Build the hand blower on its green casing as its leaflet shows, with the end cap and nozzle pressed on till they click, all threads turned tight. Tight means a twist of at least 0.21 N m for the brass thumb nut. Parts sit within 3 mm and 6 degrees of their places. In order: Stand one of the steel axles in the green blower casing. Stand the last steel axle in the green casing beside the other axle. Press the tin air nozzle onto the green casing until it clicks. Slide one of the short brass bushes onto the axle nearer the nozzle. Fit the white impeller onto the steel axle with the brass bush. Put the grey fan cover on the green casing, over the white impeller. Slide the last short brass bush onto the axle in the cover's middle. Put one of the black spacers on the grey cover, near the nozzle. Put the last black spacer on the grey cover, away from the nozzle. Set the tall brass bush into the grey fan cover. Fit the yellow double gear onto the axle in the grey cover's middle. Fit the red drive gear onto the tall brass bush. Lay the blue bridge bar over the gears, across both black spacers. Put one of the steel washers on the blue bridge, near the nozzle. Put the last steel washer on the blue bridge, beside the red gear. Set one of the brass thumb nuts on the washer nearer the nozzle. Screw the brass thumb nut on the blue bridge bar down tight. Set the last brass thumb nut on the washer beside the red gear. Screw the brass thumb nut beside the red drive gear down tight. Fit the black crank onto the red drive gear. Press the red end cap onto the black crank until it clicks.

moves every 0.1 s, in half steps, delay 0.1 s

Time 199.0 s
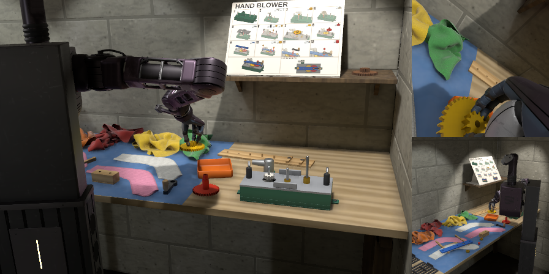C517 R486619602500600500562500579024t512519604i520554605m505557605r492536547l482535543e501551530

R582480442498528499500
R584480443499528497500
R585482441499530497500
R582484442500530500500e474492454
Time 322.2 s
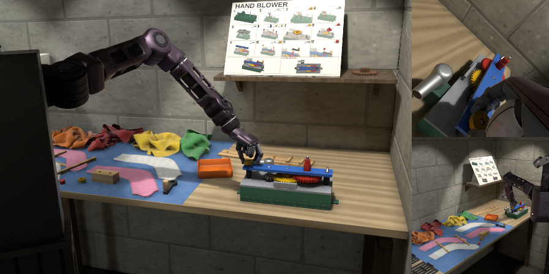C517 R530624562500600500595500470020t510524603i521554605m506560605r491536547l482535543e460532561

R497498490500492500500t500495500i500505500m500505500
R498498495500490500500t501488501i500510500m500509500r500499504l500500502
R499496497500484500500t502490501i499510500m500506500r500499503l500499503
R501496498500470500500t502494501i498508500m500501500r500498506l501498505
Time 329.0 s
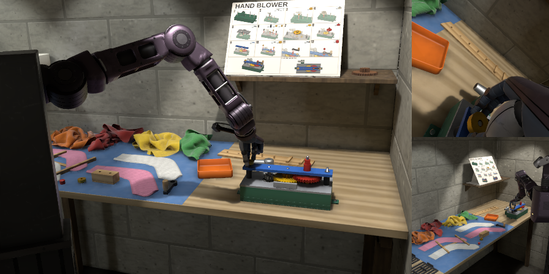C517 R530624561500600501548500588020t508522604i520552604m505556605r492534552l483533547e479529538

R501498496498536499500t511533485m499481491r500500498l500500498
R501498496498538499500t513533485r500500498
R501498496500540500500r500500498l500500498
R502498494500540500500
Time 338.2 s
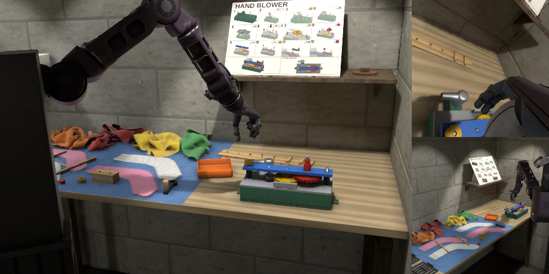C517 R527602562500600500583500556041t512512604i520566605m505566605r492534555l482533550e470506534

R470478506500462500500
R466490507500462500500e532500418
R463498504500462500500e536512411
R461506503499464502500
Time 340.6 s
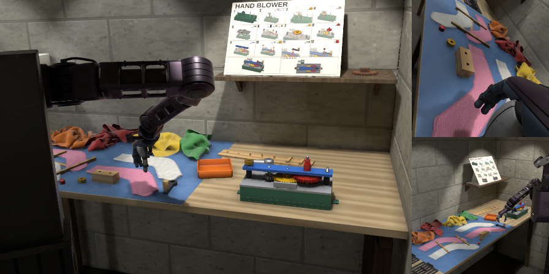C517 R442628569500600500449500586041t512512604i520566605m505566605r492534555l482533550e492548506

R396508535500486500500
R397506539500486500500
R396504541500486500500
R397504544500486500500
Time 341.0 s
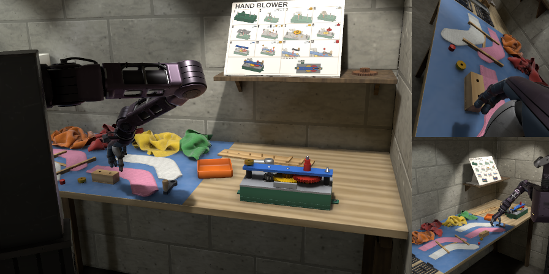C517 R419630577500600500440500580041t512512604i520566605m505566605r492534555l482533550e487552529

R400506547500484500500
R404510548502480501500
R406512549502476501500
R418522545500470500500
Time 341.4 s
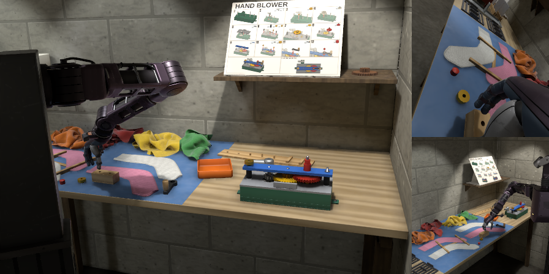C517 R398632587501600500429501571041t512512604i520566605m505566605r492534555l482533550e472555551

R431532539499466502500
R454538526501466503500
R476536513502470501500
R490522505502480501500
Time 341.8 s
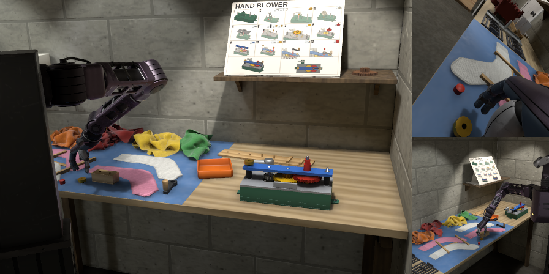C517 R386638595500600499416501554041t512512604i520566605m505566605r492534555l482533550e456555564

hold
hold
hold
hold
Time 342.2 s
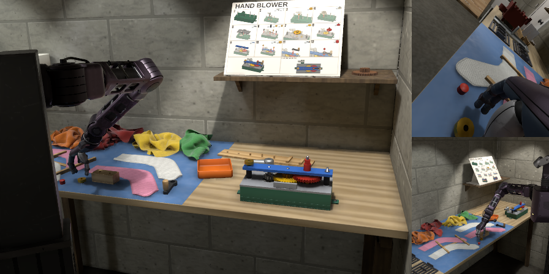C517 R384641596500600500411500546041t512512604i520566605m505566605r492534555l482533550e452554567

hold
R501500498
hold
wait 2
R499518497
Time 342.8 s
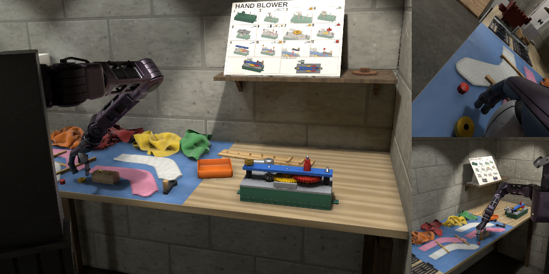C517 R385641595500600500411500546041t512512604i520566605m505566605r492534555l482533550e453554567

R499536497
R499534497
R499522497
R499510497
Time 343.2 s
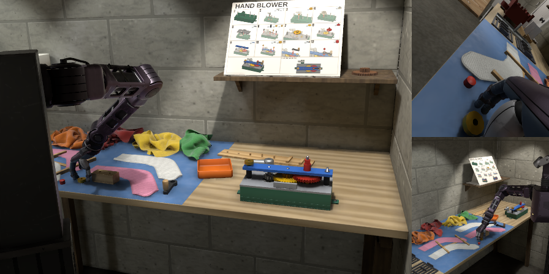C517 R385648595500600500411500546041t512512604i520566605m505566605r492534555l482533550e452559566

hold
hold
Rt500505500i500495500m500495500
hold
Rt500505500i500495500m500495500
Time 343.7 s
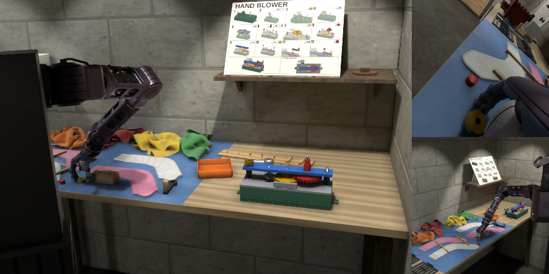C517 R385648595500600500411500546037t512514604i520564605m505564605r492534555l482533550e451560566

Rt500504500i500495500m500495500
Rt500504500i500495500m500495500
Rt500504500i500495500m500495500
Rt500504500i500495500m500495500
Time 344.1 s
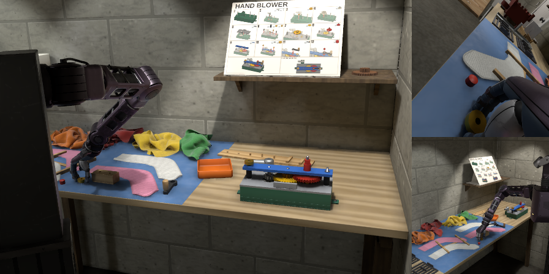C517 R385648595500600500411500546027t512518604i520559605m505559605r492534555l482533550e452560566

Rt500499500i500497500m500499500
Rt501510498i500496499m500496498r500500499l500500499
Rt502520494i499492497m500491496r500500497l501500498
Rt503528490i498488496m500488495
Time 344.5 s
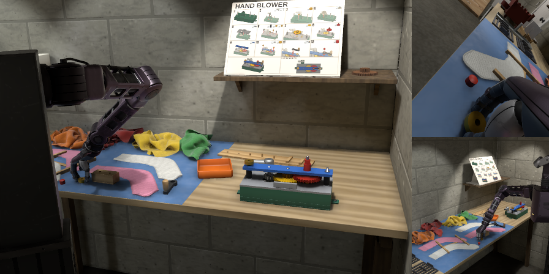C517 R385648595500600500411500546023t513520604i520556605m505556605r492534555l482533550e452560566

Rl501500498
Ri498487496m499486495r500500498l501500498
Rr500500498
Rm499486494r500500498l500500498
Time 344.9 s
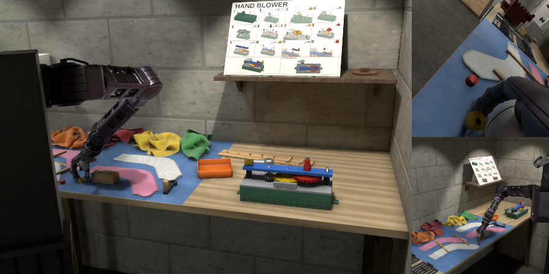C517 R385648595500600500411500546021t513522604i520555605m505556605r492534552l483533547e452560566

Rt502525491r500500498l500500498
hold
Rr500500498l500501498
hold
R499496497
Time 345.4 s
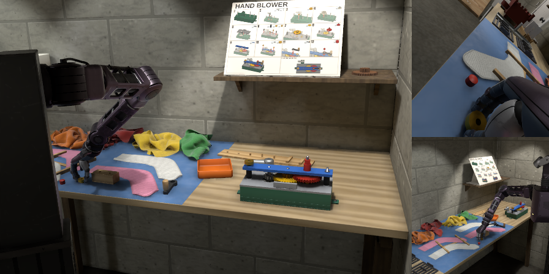C517 R385648595500600500411500546021t513522604i520555605m505556605r492534549l482533544e452560566

R499478497500504500500r500501499l500501499
R502456501500508500500
R516436508501514498500
R531426513501522498500
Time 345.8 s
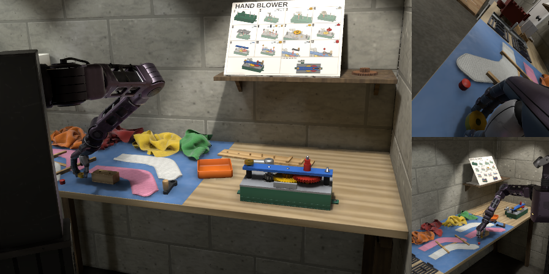C517 R386642596500600500413500550021t513522604i520555605m505556605r492534548l482534543e454558566

R551432523500528500500t501525491r500501499l500501499
R568448531500530500500
R578458537500530500500e554490456
R581464535500530500500e550494456
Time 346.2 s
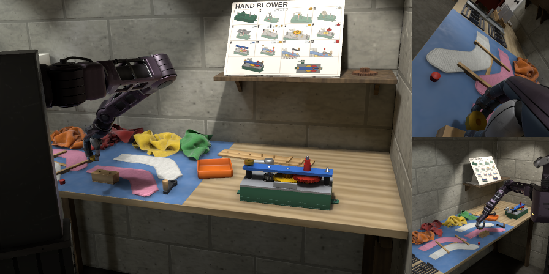C517 R398629602500600500426500567020t512522604i520555605m505556605r492535547l482535543e464550559

R583468534500530500500e541486462
R581466534500532500500
R584466532501534498500
R582464532501532498500
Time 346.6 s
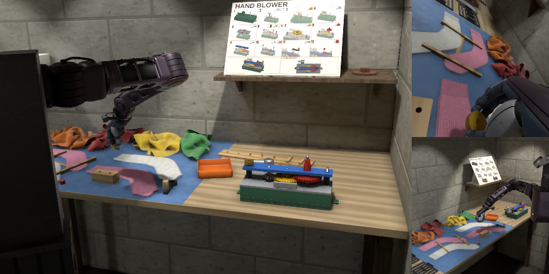C517 R415622609500600500441500581020t512522604i520555605m505556605r492535547l482535542e473548550

R585462529500534500500
R583462528500534500500
R582464525501532498500
R577468523501528498500
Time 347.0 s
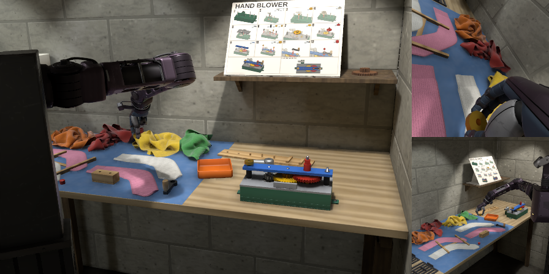C517 R436614616500600500466500594020t512522604i520555605m505556605r492535547l482535542e479548543

R563476519501522498500
R542482513500514500500
R521490507500508500500
hold
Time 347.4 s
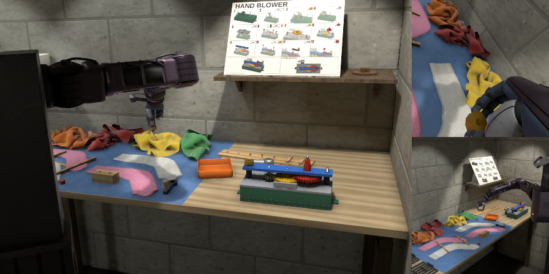C517 R448609620499600500480500598020t512522604i520555605m505556605r492535547l482535542e482548539

hold
hold
hold
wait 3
B499498497
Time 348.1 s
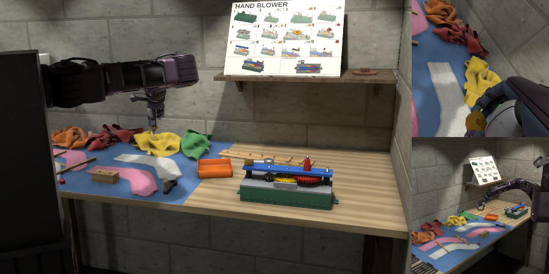C517 R448609620500600500480500598020t512522604i520555605m505556605r492535547l482535542e482548539

B497493487
B494486473
B491479460
B488473449
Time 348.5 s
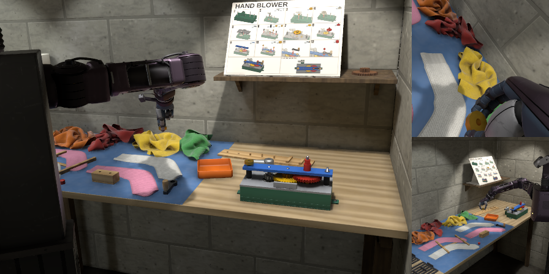C517 R461609616500600500486500599020t512522604i520555605m505556605r492535547l482535542e488548535

B486469439
B484465431
B482463427
B482463427
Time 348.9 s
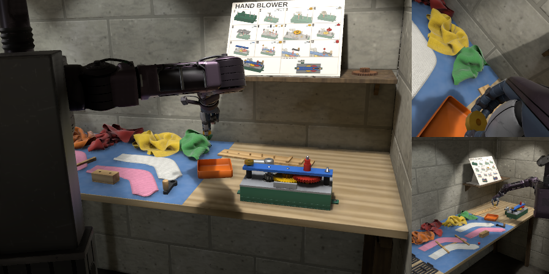C517 R503609596500600500505500600020t512522604i520555605m505556605r492535547l482535542e512548513

B483464430
B484466434
B485470440
B488475451
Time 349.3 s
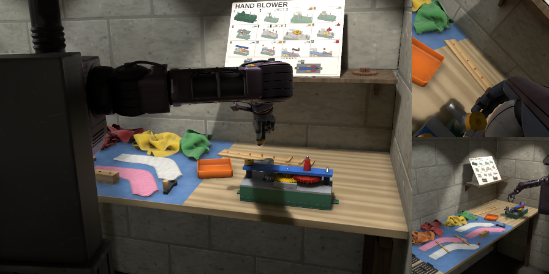C517 R544609565500600500526500597020t512522604i520555605m505556605r492535547l482535542e535548481

B492481463
R495498502 B495488478
B498495491
hold
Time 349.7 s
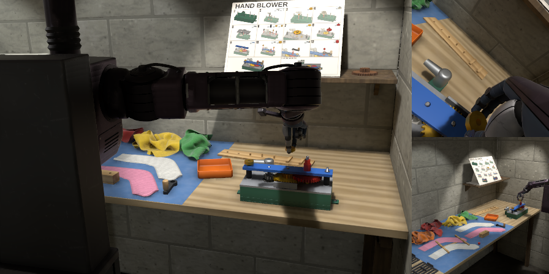C517 R560609547500600500535500594020t512522604i520555605m505556605r492535547l482535542e545548461

hold
hold
hold
hold
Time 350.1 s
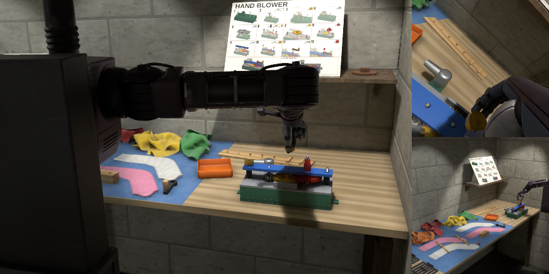C517 R559609548500600500535500594020t512522604i520555605m505556605r492535547l482535542e545548461

hold
hold
R520494492500508500500
R546490485500518500500
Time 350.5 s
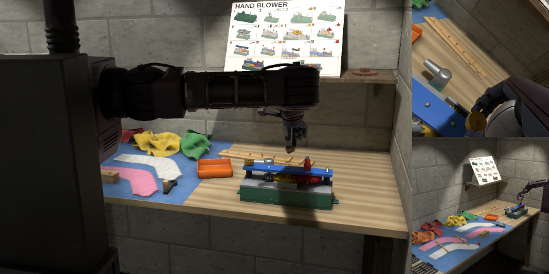C517 R560609548500600500535500594020t512522604i520555605m505556605r492535547l482535542e545548461

R567494479500526500500
R580504480501530498500
R583524483501534498500
R574540490501532498500
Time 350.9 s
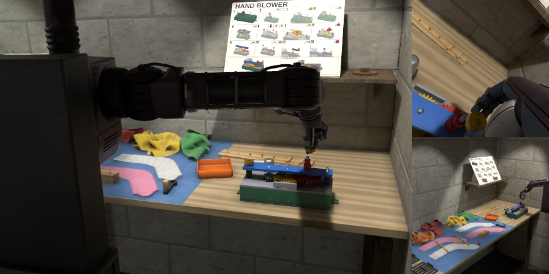C517 R576609543500600500554500584020t512522604i520555605m505556605r492535547l482535542e545548461

R553542496498524499500
R530536498498518499500
R513520500
hold
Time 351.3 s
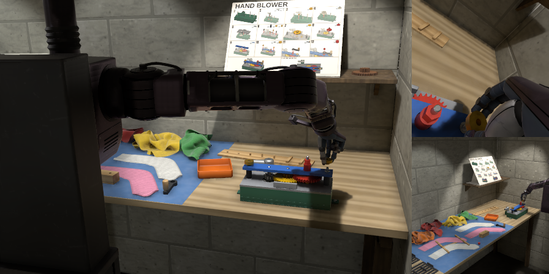C517 R587618542499600499568501574020t512522604i520555605m505556605r492535547l482535542e545550467

R496498499501500498500
R496498499
hold
R497500501
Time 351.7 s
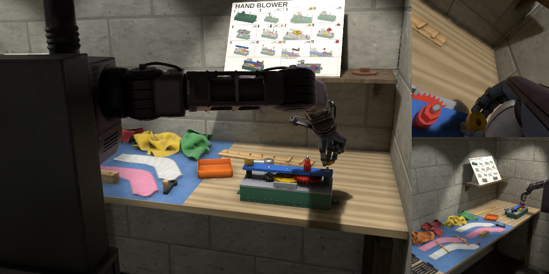C517 R587618542500600500568500574020t512522604i520555605m505556605r492535547l482535542e545550468

R493504502499500497500
R491506501498500495500
R497508501
R502510501499500497500
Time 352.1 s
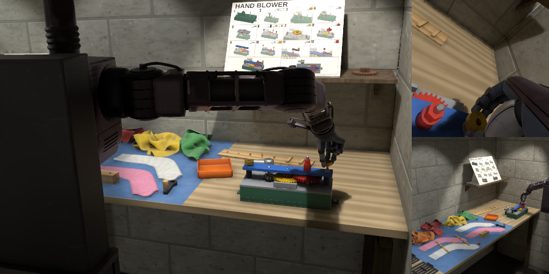C517 R586619543502600499568499574020t512522604i520555605m505556605r492535547l482535542e545550468

R502512501
R498510499
R498506499
hold
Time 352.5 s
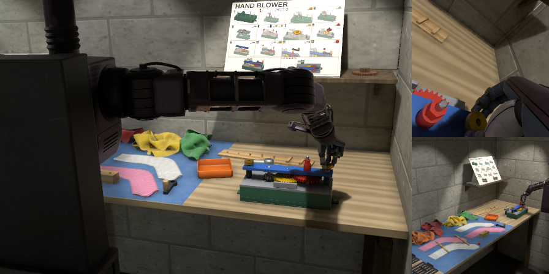C517 R587622543503600499568499574021t512522604i520554605m505555605r492535547l482535542e545551470

hold
hold
R499500497503500503500t502524492i498489496m500488495r499501500
R499500497504502506500t502522493i498490497m500489496
R499502497501516503500t502521494
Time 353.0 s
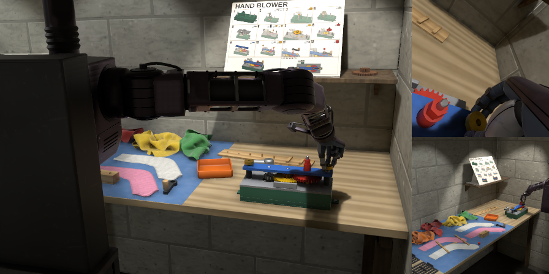C517 R587622543502600499568499574021t512522604i520554605m505555605r492536547l482535542e545551470

R499502497499534502500t501520494i499491497m500490496e500496513
R499502497500562500500t501519494
R499502497500590500500
R498500499500606500500m500490496e488502570
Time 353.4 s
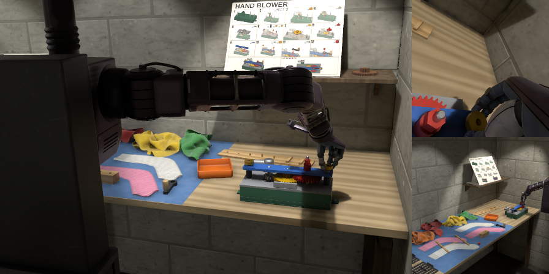C517 R587622543499600500580500560021t512521604i519555605m505556605r491536547l482535542e545550472

R498500499498610499500
R498500499498602499500t502518495
R497500497498586499500t502514496i499494498m500493497
R495500496498556499500t501505499i500498499m500498499
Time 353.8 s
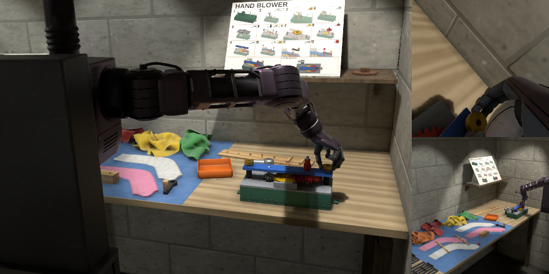C517 R587622543500600501598501479021t511521604i520554605m505556605r491536547l482535542e541552488

R494500498498528499500t500499500i500501500m500501500
R496500499500508500500t500497500i500503500m500503500
R496500499500498500500t500495500i500505500m500504500
R496500499500494500500t501491500i499510500m500509500r500498502l500499503e500490500
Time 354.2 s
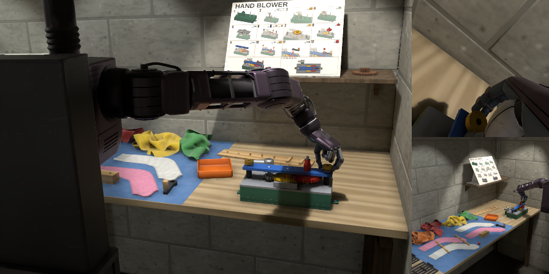C517 R587623543500600500589500454025t511520604i520557605m505558605r491536547l482535542e538554495

R498498499501492498500t501494500m500507500r501498503l500499502e502490494
R498496499501494498500i500505500r500499505l501498505
Rm500501500r500499503l500499502
Rl501498503
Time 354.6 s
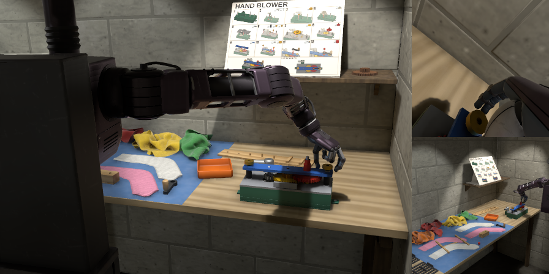C517 R587623543500600500591500458040t512513604i519566605m505566605r492534549l481534544e538553495

Rr500500502l501499502
Rt500501500r500500502
hold
Rr500500502l500500501
R497496497
hold
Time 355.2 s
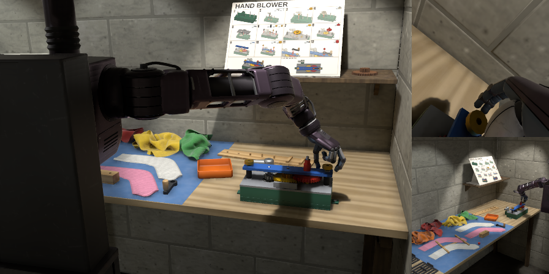C517 R587623542500600500591500458040t512513604i520566605m506566605r492534554l482532549e538553495

Rr500500501l500501501
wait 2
R508498495
R518498492
R520498499500496500500
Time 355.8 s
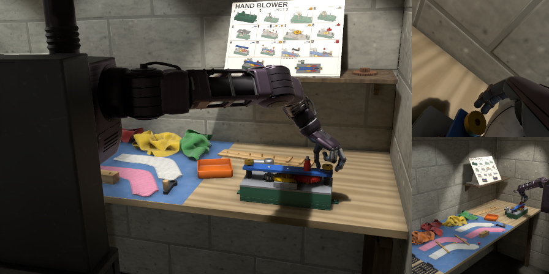C517 R588622542500600500591500458040t512513604i520566605m506566605r492534556l482533550e538553494

R521496506500490500500
R523498506500488500500
R523498500501490498500t502507500
R520498492501490498500t502511500
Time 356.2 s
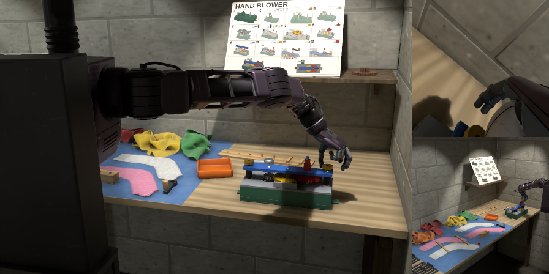C517 R592622543499600500593501464048t511505604i520566605m506566605r492534556l482533550e537554496

R517498483498488499500t500513500
R511500476498488499500t497515500
R503500474501490498500t494515499
R495498473501488498500t490513499
